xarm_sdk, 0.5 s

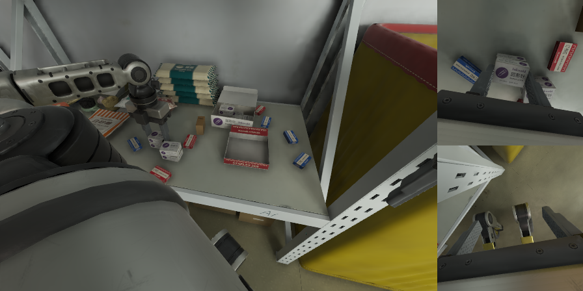R 330 -87 728, 0 0 -100, 0 -100 0, 110. L 225 488 560, 0 0 -100, 48 -88 0, 55. Base. Head 47 46. Camera 95 59 923, 48 51 -72, 73 -69 0
right.set_servo_cartesian([330.2, -87.0, 728.1, -180.0, 0.0, 0.0])
right.set_gripper_position(850)
left.set_servo_cartesian([224.8, 487.7, 560.3, -179.9, 0.1, 28.4])
left.set_gripper_position(422)
base.move(0.0, 0.0, 0.0)
head.move(46.6, 45.8)

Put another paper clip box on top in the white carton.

left.set_servo_cartesian([239.5, 483.1, 631.0, -180.0, 0.0, 28.7])
left.set_gripper_position(397)
